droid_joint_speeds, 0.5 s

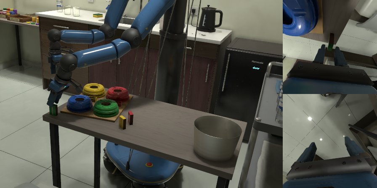R joints 0 17 79 0 -96 0, 539 -214 67, 0 0 -100, 0 100 0, 94. L joints 0 34 47 21 -69 -60, 676 141 67, 24 -33 -91, 81 59 0, 32. Torso joints 729. Base. Camera 1059 1383 653, -53 -75 -38, -83 55 7

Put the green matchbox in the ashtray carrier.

[0.00, 0.00, 0.00, 0.00, 0.00, 0.00, 0.00, 0.00, 0.04, -0.19, 0.01, 0.14, -0.06, 0.86, 0.000, 0.000, 0.000, 0.000]
